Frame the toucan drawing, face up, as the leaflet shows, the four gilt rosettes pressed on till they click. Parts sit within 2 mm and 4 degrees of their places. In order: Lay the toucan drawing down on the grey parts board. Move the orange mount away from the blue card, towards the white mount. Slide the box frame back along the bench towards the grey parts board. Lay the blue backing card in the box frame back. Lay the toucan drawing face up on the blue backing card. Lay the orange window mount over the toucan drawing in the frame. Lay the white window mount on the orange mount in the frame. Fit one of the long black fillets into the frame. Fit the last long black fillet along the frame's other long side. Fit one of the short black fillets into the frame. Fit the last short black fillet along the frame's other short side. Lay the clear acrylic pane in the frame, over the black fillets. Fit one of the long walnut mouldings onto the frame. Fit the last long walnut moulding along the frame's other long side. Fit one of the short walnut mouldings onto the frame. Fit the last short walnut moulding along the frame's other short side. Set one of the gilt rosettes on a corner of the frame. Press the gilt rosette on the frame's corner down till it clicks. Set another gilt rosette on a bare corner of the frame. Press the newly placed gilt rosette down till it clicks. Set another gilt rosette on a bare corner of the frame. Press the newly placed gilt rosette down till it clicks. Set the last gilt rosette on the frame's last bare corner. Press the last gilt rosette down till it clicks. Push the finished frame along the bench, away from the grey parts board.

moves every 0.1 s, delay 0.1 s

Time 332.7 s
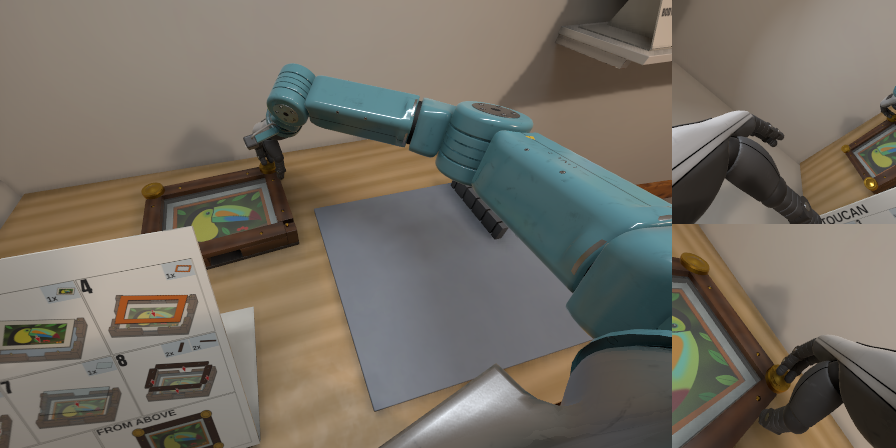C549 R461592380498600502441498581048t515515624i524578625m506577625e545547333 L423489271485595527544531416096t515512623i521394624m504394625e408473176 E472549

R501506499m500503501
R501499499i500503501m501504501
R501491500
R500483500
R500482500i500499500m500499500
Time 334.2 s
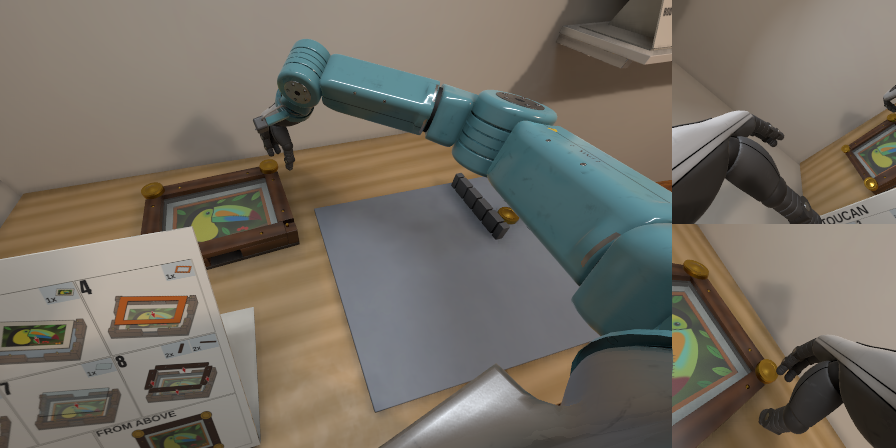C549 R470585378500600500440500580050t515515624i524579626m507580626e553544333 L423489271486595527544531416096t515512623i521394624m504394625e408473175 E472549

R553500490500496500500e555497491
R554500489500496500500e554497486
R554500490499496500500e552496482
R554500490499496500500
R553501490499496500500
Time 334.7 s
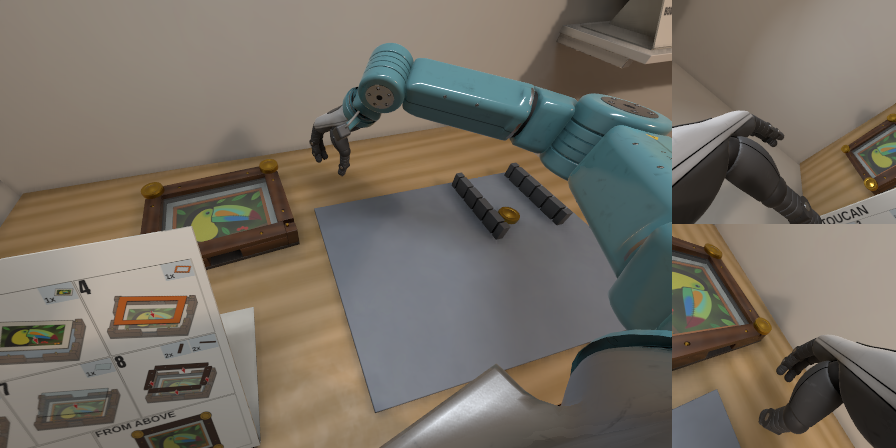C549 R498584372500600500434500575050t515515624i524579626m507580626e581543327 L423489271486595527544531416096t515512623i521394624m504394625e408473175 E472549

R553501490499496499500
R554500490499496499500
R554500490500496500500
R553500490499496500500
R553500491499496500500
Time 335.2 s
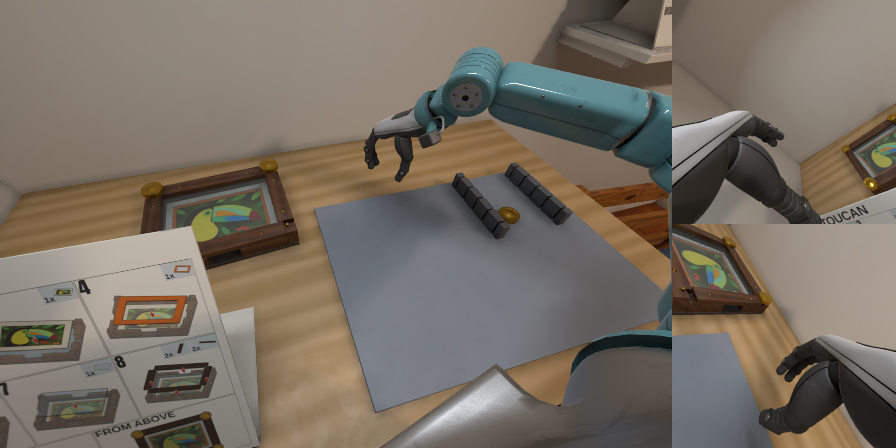C549 R529584366500600500428500570050t515515624i524579626m507580626e609537308 L423489271486595527544531416096t515512623i521394624m504394625e408473175 E472549

R553501491500496500500
R553502490500496500500
R553504490499496500500
R552507491499496500500
R552510491500496500500
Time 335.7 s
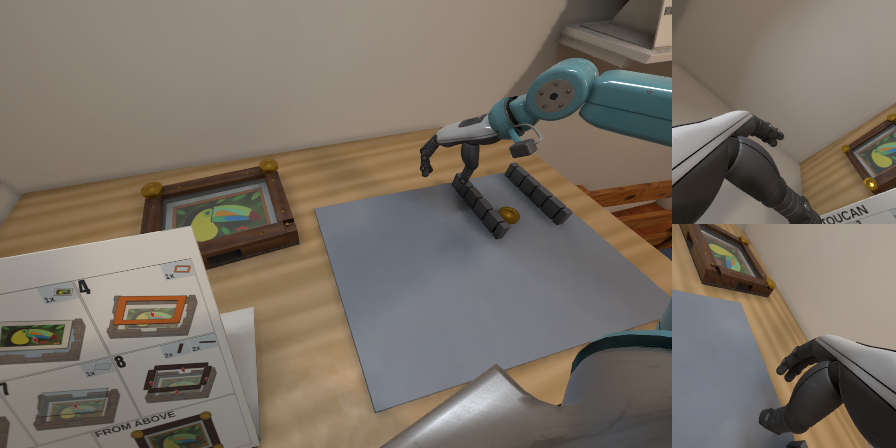C549 R554585362499600500424500565050t515515624i524579626m507580626e619531293 L423489271486595527544531416096t515512623i521394624m504394625e408473175 E472549

R552512490500496499500e510494474
R552513490500496499500
R548513491500496500500
R544515492499496500500
R532516494500497499500
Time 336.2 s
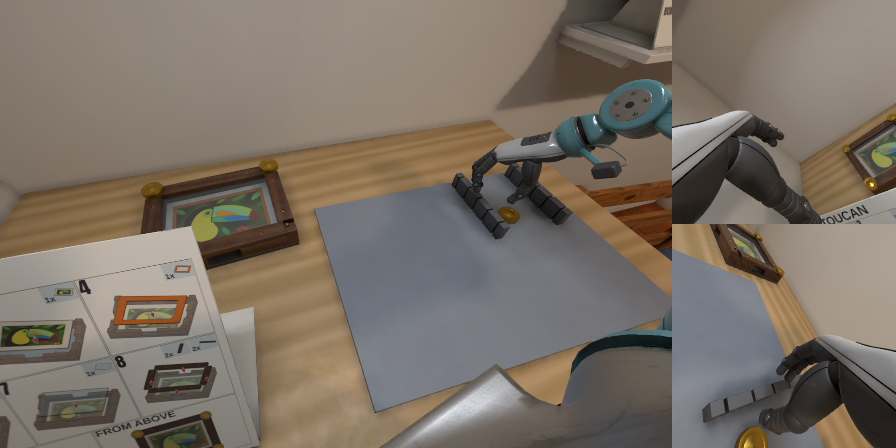C549 R581591357499600500420500559050t515515624i524579626m507580626e624527279 L423489271485595527544531416096t515512623i521394624m504394625e408473175 E472549

R521516496500498499500
R511512498
R505508499
hold
hold
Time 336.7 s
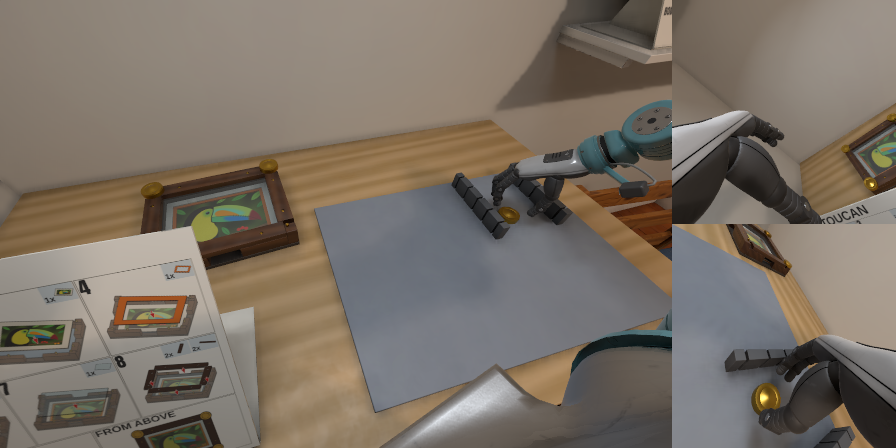C549 R592598355500600499418500557050t515515624i524579626m507580626e625528278 L423489271485595527544531416096t515512623i521394624m504394625e408473175 E472549

hold
R500506501
R500511501500499500500
R500513501
R500512501501499500500
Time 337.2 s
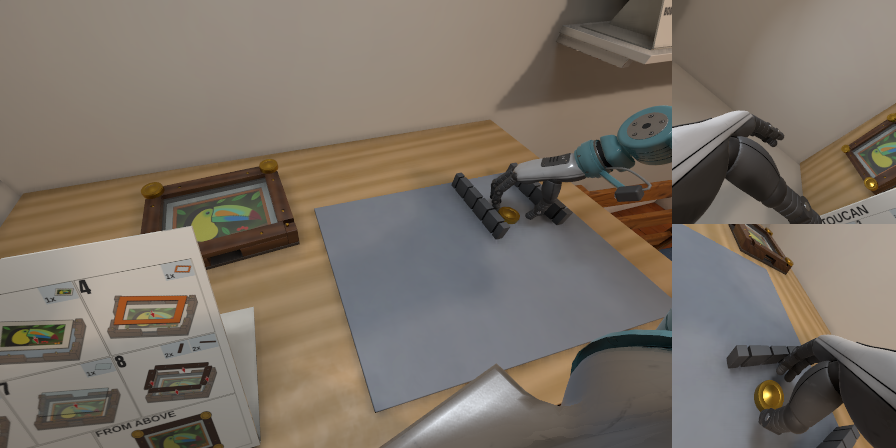C549 R592601355500600499417500556050t515515624i524579626m507580626e625528279 L423489271485595527544531416096t515512623i521394624m504394625e408473175 E472549

R500508501
hold
hold
hold
Rt500505500i500494500m500495500
hold
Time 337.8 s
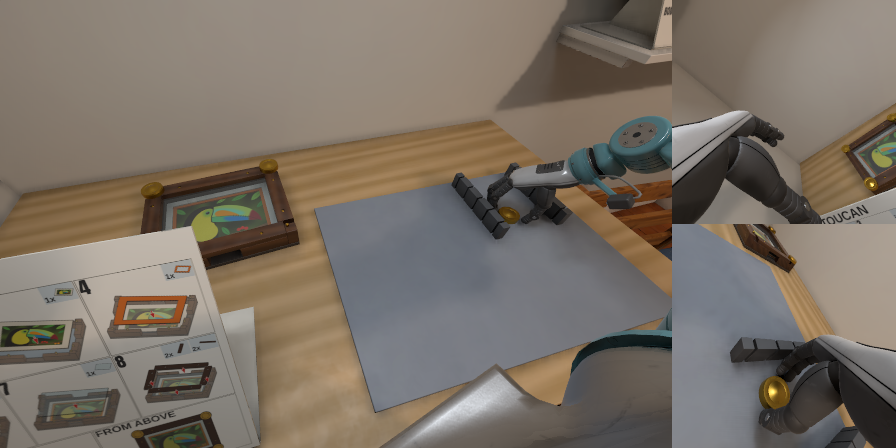C549 R592604355500600500417500556050t515515624i524579626m507580626e624529280 L423489271485595527544531416096t515512623i521394624m504394625e408473175 E472549

Ri500494500m500495500
Rt500504500i500493500m500494500
Rt499500500i500496500m500495500
Rt500499500i500499500m500494500
Rt500504499i499497499m500499499
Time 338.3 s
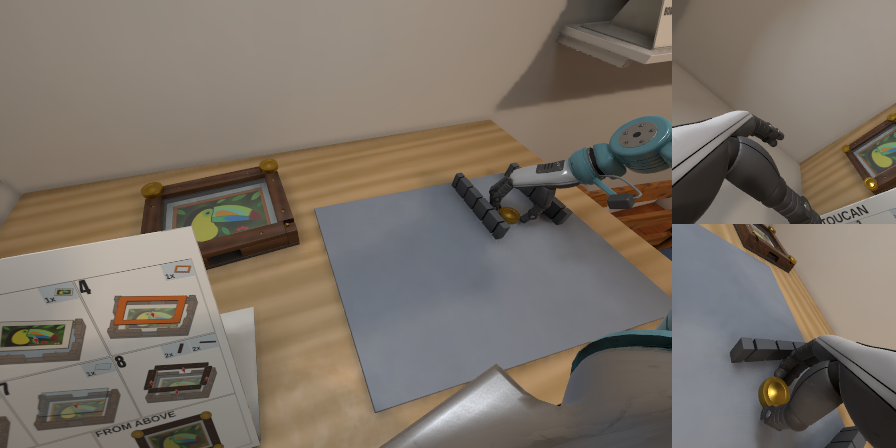C549 R592604355500600500417500556039t515518625i524572626m507572626e624529280 L423489271485595527544531416096t515512623i521394624m504394625e408473175 E472549

Rt501511498i499494498m500498498
Rt501517497i499492498m500496498
Rm499495498
R500497500i499492499m499494499
R500493500
R498485500i499491498
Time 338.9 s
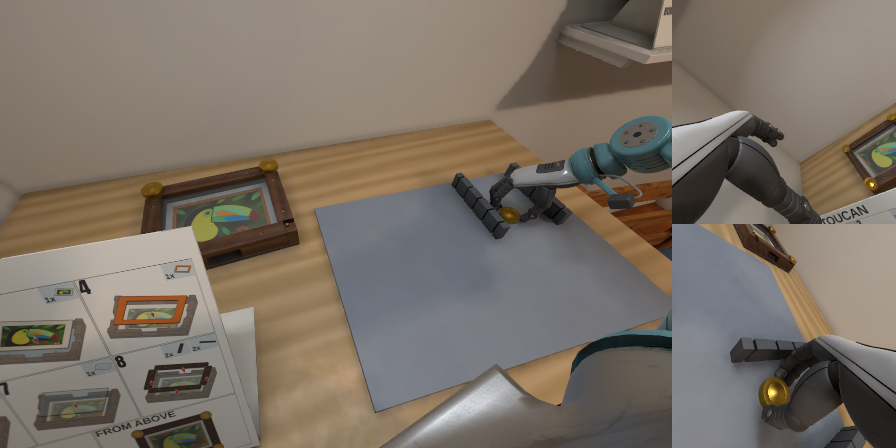C549 R592603355500600500417500556036t515520624i524571626m506571625e624529279 L423489271485595527544531416096t515512623i521394624m504394625e408473175 E472549

R495477499
R487472498500498500500
R478471497500495500500
R467475496500493500500
R458480495499492500500
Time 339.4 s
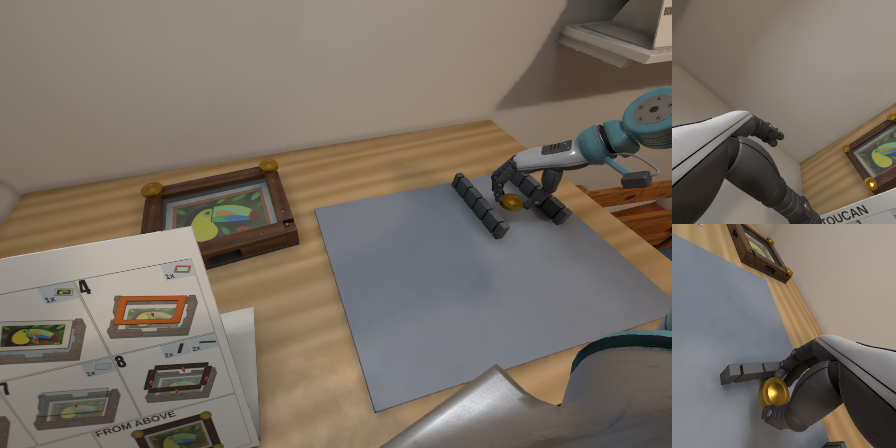C549 R586592355500600500415500553036t515520624i524571625m506571625e625527277 L423489271485595527544531416096t515512623i521394624m504394625e408473175 E472549

R452486494499492500500
R449492493500492500500
R448497493500491501500
R447499493500491501500
R447499493500491501500
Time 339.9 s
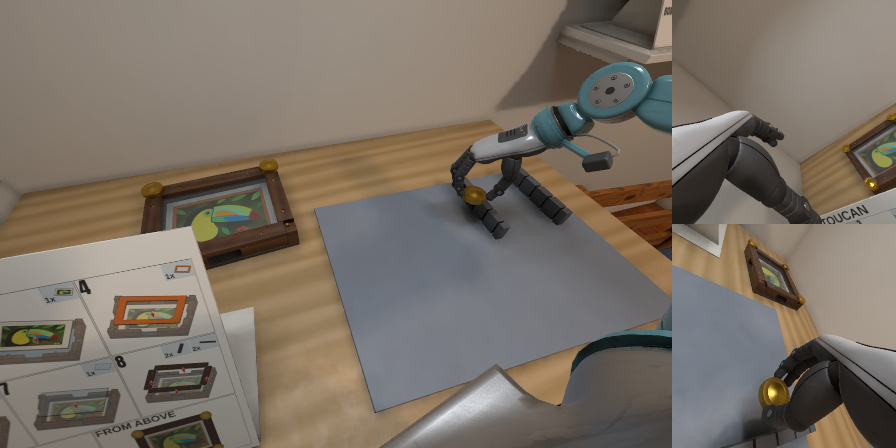C549 R562585351501600500408501540036t515520624i524570625m506571625e622528285 L423489271485595527544531416096t515512623i521394624m504394625e408473175 E472549

R447500493500491500500
R447500493500491500500
R447500493500491501500
R447500493500491501500
R447500493500492500500e471513535
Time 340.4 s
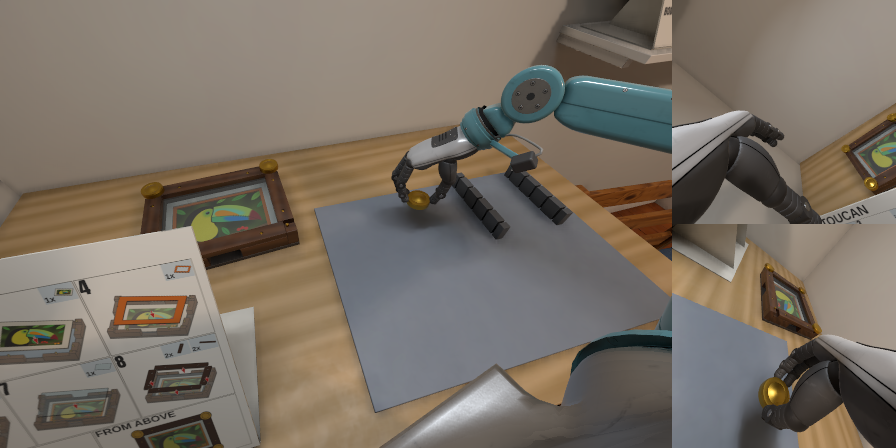C549 R531585347500600500403500522036t515520624i524570625m506571625e611536305 L423489271485595527544531416096t515512623i521394624m504394625e408473175 E472549

R447500493500492500500e468510534
R447499493501491501500
R447500493500491501500
R447501493500491500500
R447503493500491500500
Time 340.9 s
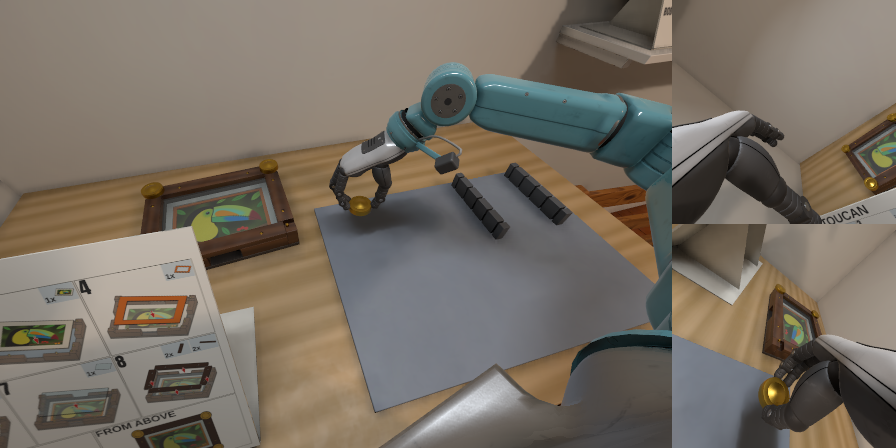C549 R502585344500600500400500507036t515520624i524570625m506571625e591542322 L423489271485595527544531416096t515512623i521394624m504394625e408473175 E472549

R448506493500492501500
R452508493501492501500e457506517
R458510494501493500500
R468508496500495500500
R479506497500496501500
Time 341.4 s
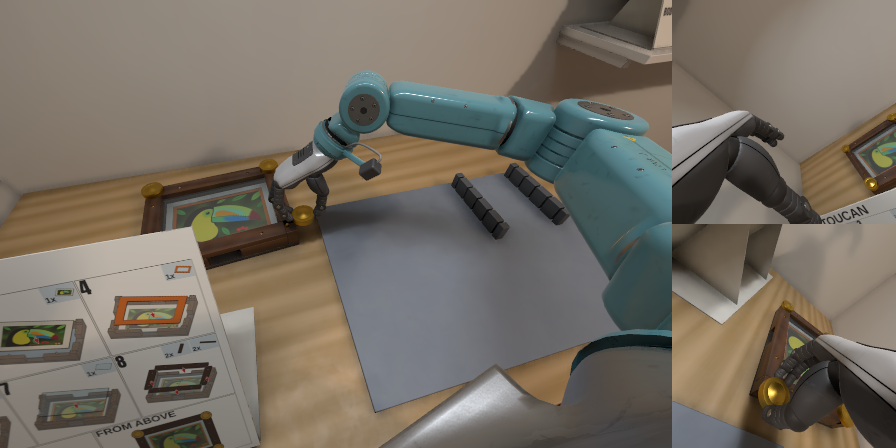C549 R477589340501600500400501492036t515520624i524571625m506571625e570546331 L423489271485595527544531416096t515512623i521394624m504394625e408473175 E472549

R489503498
hold
hold
hold
hold
hold
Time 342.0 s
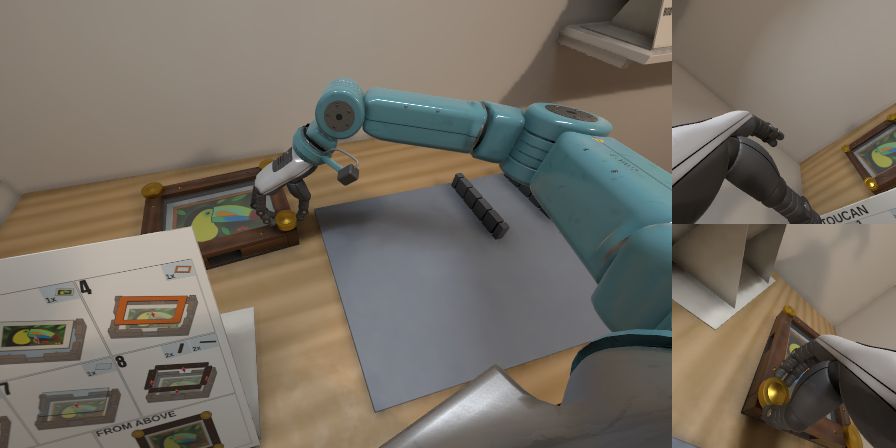C549 R473590339500600500401500490036t515520624i524571625m506571625e567547331 L423489271485595527544531416096t515512623i521394624m504394625e408473175 E472549

R501500501
hold
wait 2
R499500500499500499500
R497502501496500498500
R496503501496500498500
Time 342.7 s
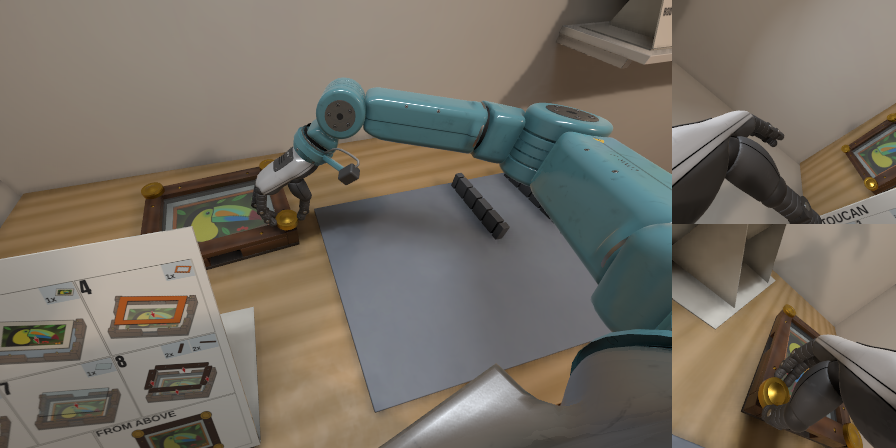C549 R473591340501600499401500490036t515520624i524571625m506571625e566547331 L423489271485595527544531416096t515512623i521394624m504394625e408473175 E472549

R498504501
R499505500
R500505500
R500505500
R501506500
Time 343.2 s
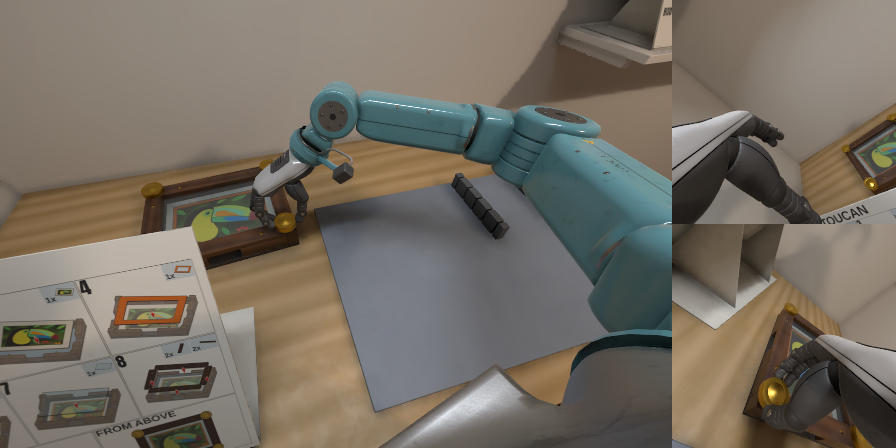C549 R472592340502600496401501490036t515520624i524571625m506571625e565548331 L423489271485595527544531416096t515512623i521394624m504394625e408473175 E472549

R501506500500500499500
R500500500500500500500
hold
Rt503515497m501495498
hold
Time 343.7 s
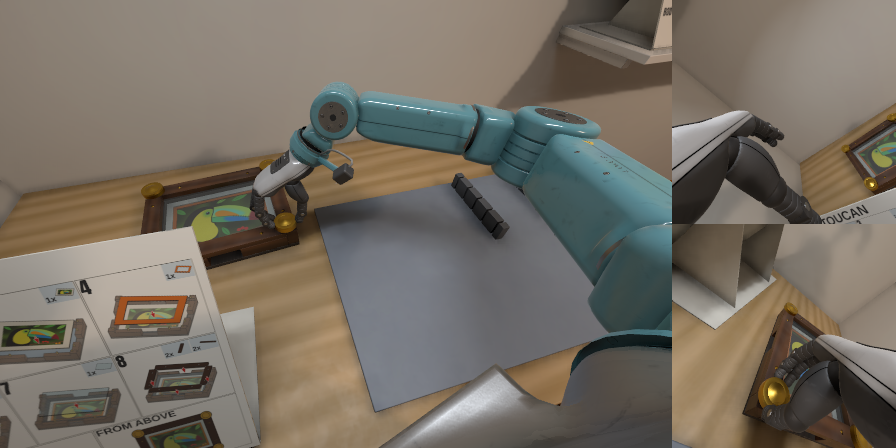C549 R472593340502600496401501490036t515519624i524571625m506571625e565548331 L423489271485595527544531416096t515512623i521394624m504394625e408473175 E472549

hold
hold
R501495500499500499500
R500490500
R499491501
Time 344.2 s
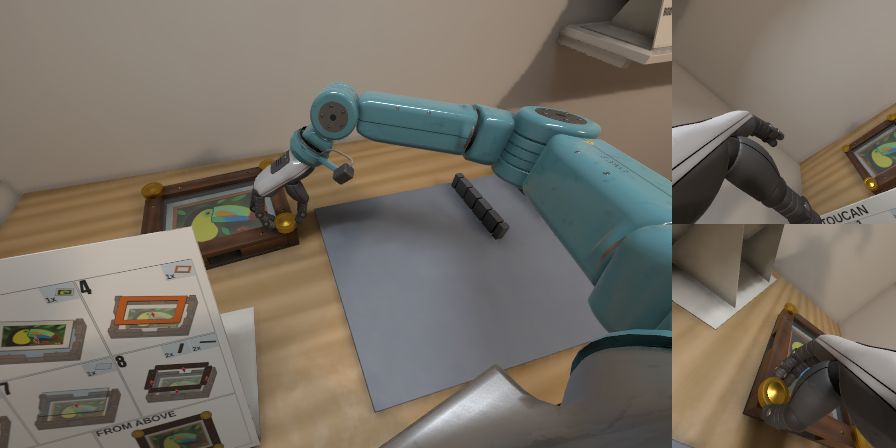C549 R473591340503600495401502490036t516520624i524571625m507571625e565548331 L423489271485595527544531416096t515512623i521394624m504394625e408473175 E472549

R500496500
hold
R500499500
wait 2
Rt500515497
R499500500
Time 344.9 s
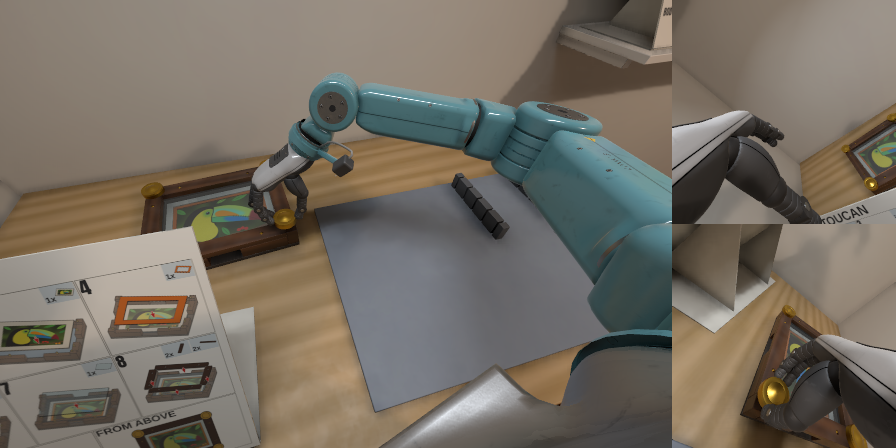C549 R473590340502600495401502490036t516520624i524571625m507571625e564547331 L423489271485595527544531416096t515512623i521394624m504394625e408473175 E472549

hold
hold
hold
R500501500499500499500
R501502501499500498500
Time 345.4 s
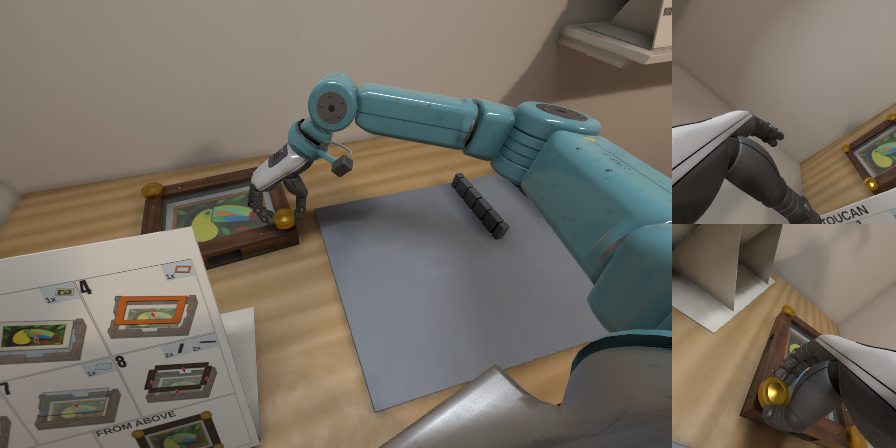C549 R472590340503600495401502490036t515520624i524571625m507571625e564547332 L423489271485595527544531416096t515512623i521394624m504394625e408473175 E472549

R501503501
R501504500
R500505500
R500505500t503515497
R500505500
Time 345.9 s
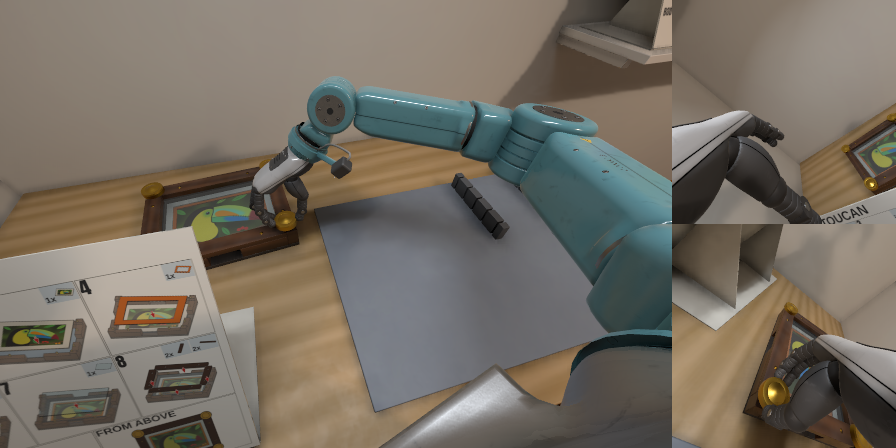C549 R473592340504600494401504490036t515520624i524571625m507571625e564548331 L423489271485595527544531416096t515512623i521394624m504394625e408473175 E472549

R500505500
R500504500
R500505500
R500504500
hold
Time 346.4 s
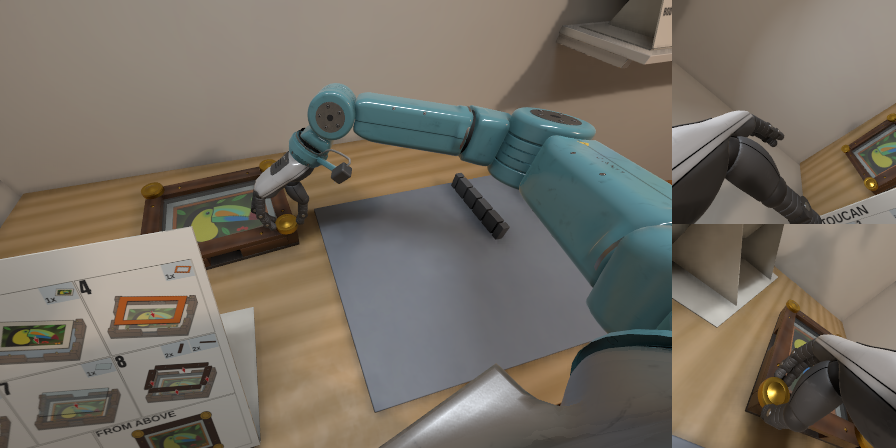C549 R473594340504600495401504490036t516520624i524571625m507571625e564549331 L423489271485595527544531416096t515512623i521394624m504394625e408473175 E472549

hold
Rt501508499i499496500m500498500
Rt500501500i500499500m500499500
Rt500499500i500501500m500501500
Rt500499500i500502500m500502500
Rt500498500i500502500m500503500
Rt500498500i500503500m500503500
Rt500495500i500507500m500506500
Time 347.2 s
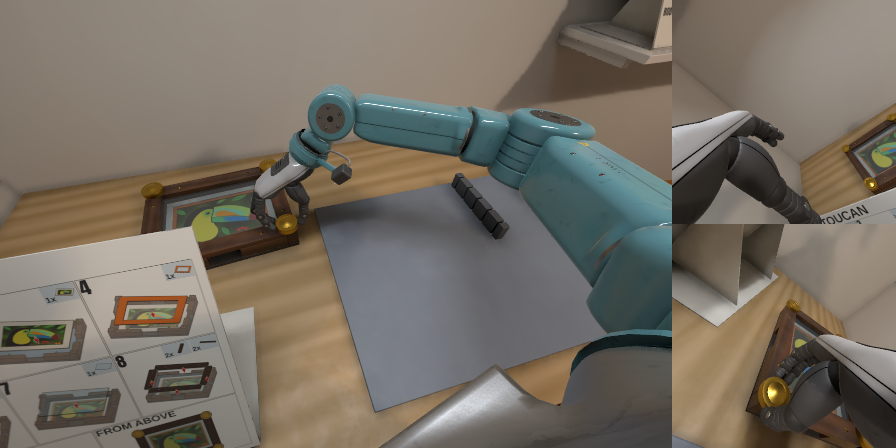C549 R473594340504600494401504490042t516517624i524573626m507574625e564549331 L423489271485595527544531416096t515512623i521394624m504394625e408473175 E472549

Rt500496500i500506500
Rt500499500
hold
R500498500
R500496500501500501500
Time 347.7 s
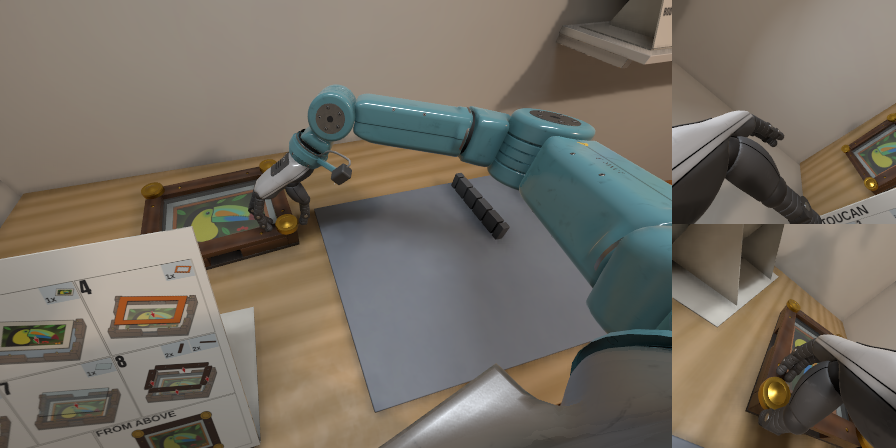C549 R473594340504600494401504490050t516514624i524579626m507579625e564549331 L423489271485595527544531416096t515512623i521394624m504394625e408473175 E472549

R503493500503500502500
R509490500504500503500
R516491500504500503500
R522494501
R520500502
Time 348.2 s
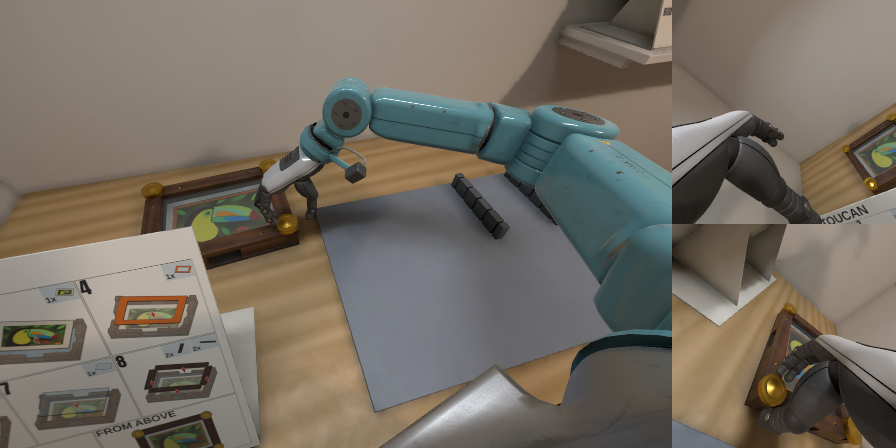C549 R477590340500600500401500490050t516514624i524579626m507579625e569548330 L423489271485595527544531416096t515512623i521394624m504394625e408473175 E472549

R510504501
R502507500
R500508500
R501510500
R501512500
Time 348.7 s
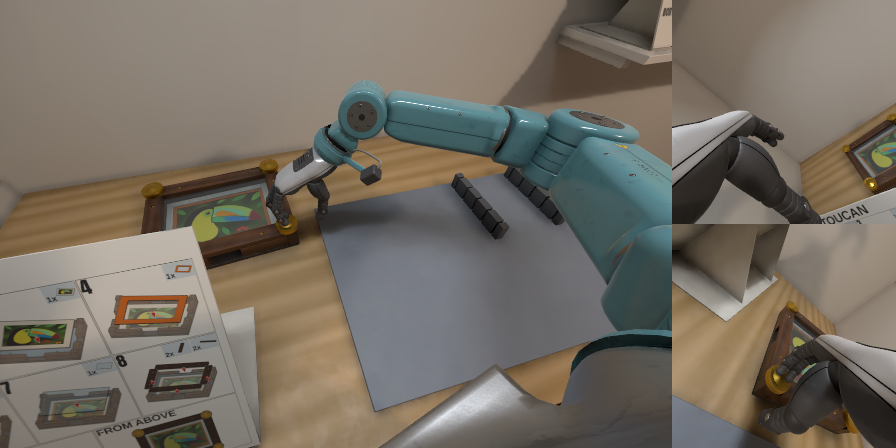C549 R481592341499600500401499490049t516514624i524579626m507578624e574548329 L423489271485595527544531416096t515512623i521394624m504394625e408473175 E472549

R501512500m499502501
R501511500m499503502
R501507501
R501501501i500503500m500504502
R501493500m500504502
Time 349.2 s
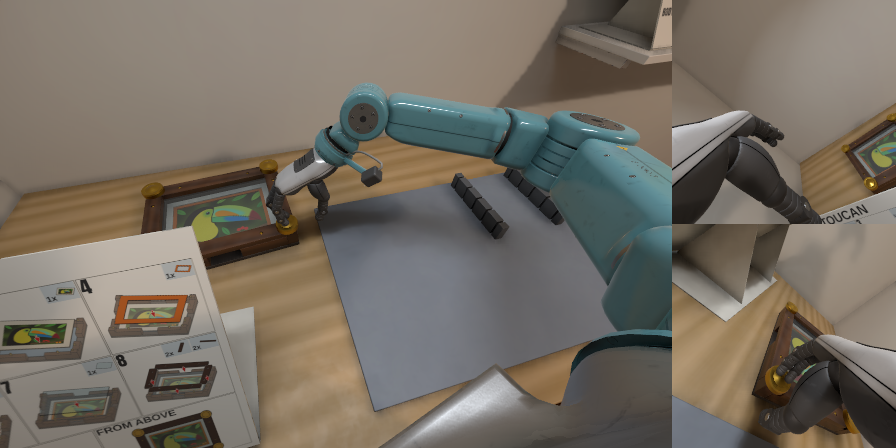C549 R481591341499600500401499490049t516514624i524579626m506578625e574548329 L423489271485595527544531416096t515512623i521394624m504394625e408473175 E472549

R500485500m500504502e497489503
R500481500i500499500m500501500
R500484500m500499499
R500491500m500498499
hold
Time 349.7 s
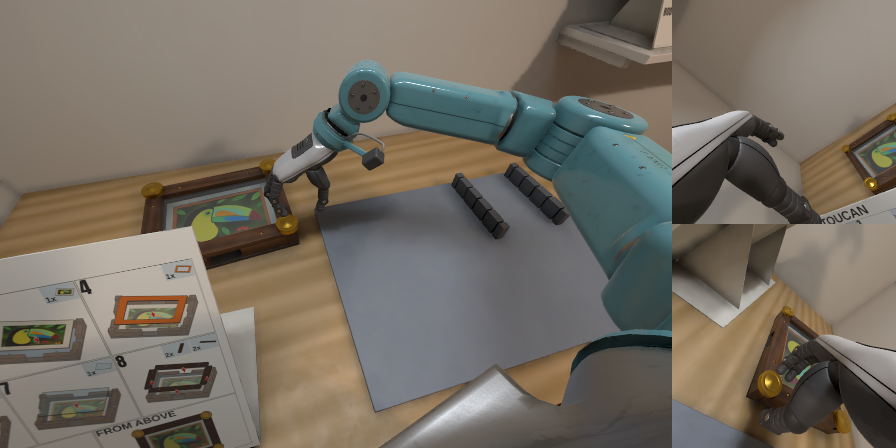C549 R481584341500600500401500490050t516514624i524579625m506580626e574544330 L423489271485595527544531416096t515512623i521394624m504394625e408473175 E472549

hold
hold
R498502503500499503500
R496505507499499507500
R493509511498499512500
R491511515498499516500
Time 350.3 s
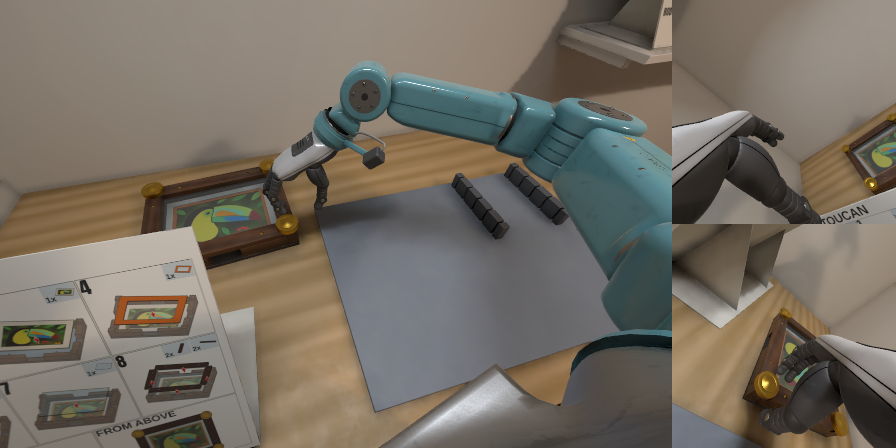C549 R480585342496600499401496489050t516514624i524579625m506580626e574546329 L423489271485595527544531416096t515512623i521394624m504394625e408473175 E472549

R490513517498499519500
R490514517498499519500
R491516515498499516500
R491518512499499512500
R491519507500500507500
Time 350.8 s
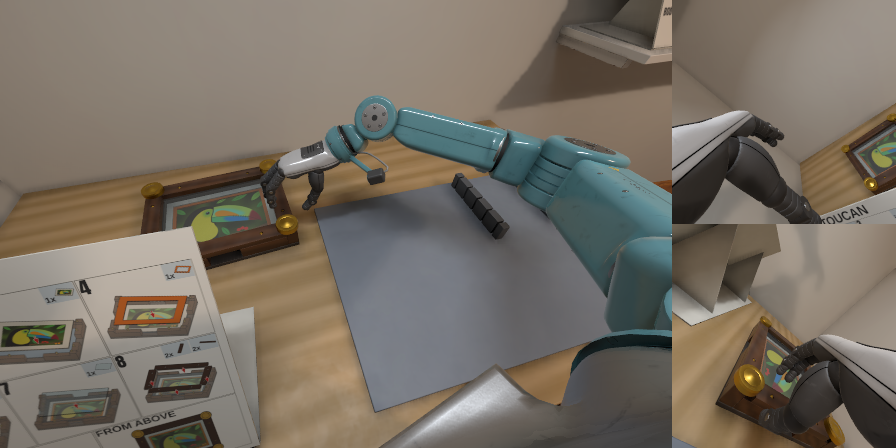C549 R474592350466594495407465488050t516514624i524579625m506580626e576557326 L423489271485595527544531416096t515512623i521394624m504394625e408473175 E472549

R491518502
R489512500
R487506499
R485502500500500500500
R482500500e485498505
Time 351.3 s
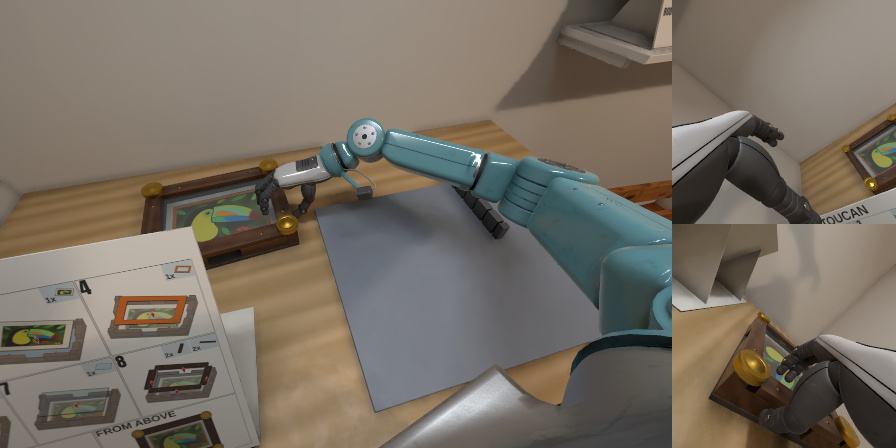C549 R468599352460591494409460488051t516513624i524579625m506580626e569563325 L423489271485595527544531416096t515512623i521394624m504394625e408473175 E472549

R477500500t500503500
R472500499t500509500
R467500499t499515500
R466500499t499517500
R466500499t499518500
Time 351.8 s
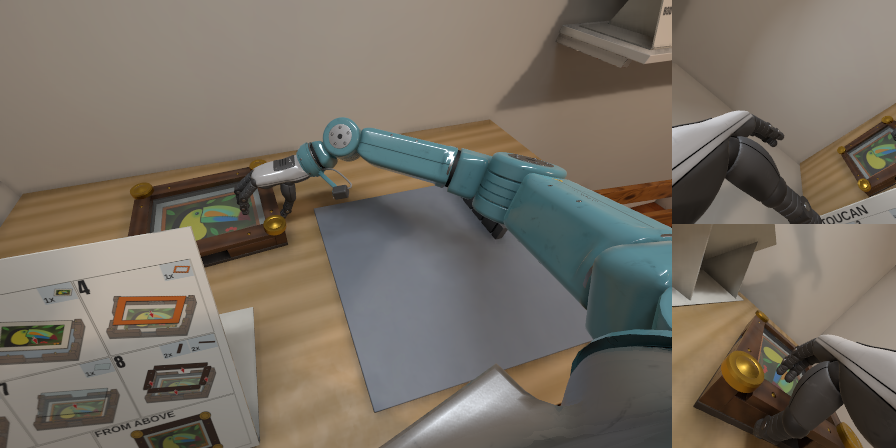C549 R457599352461592494409460488060t516504624i524579625m506580626e560563327 L423489271485595527544531416096t515512623i521394624m504394625e408473175 E472549

R467499499t500517499
R467498499t500517499
R467498499
R468498499t500514499
R470498499
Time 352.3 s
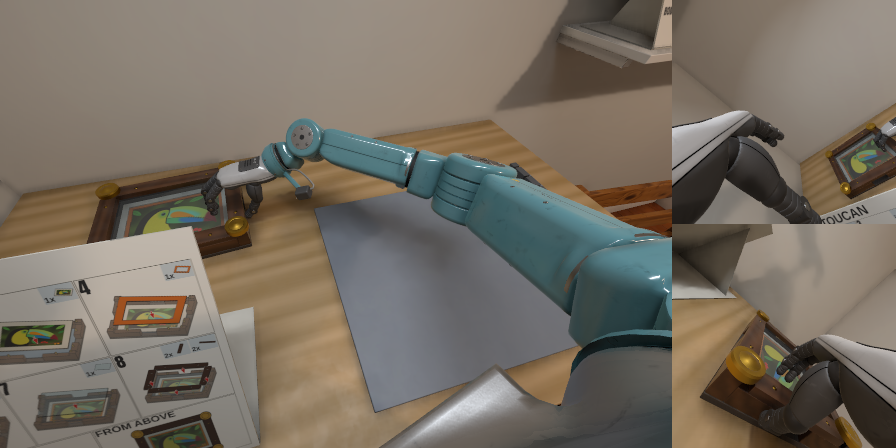C549 R440599352461592494409460487050t515515625i524579625m506580626e541563327 L423489271485595527544531416096t515512623i521394624m504394625e408473175 E472549

R473498499t500511498
R478498500e478494497
R487498500t500509498e487494498
hold
Rt499506499
